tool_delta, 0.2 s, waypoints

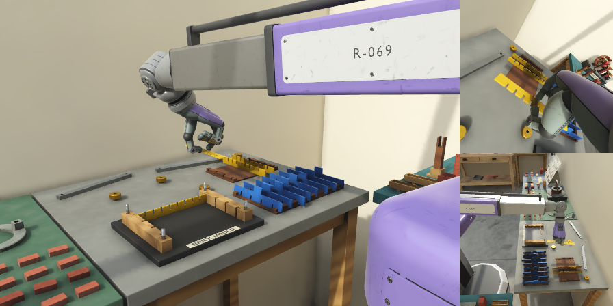R -63 259 918, 0 100 0, 84 0 55, 0, tips 18 33 105, 19 61 105, 7 32 73, -8 29 66, -17 31 58. Base. Camera 337, 0 27 96, 100 1 0

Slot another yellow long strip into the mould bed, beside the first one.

R500500496500501499500t500502498i501494497m500500500r500500498l501500501 B500500500
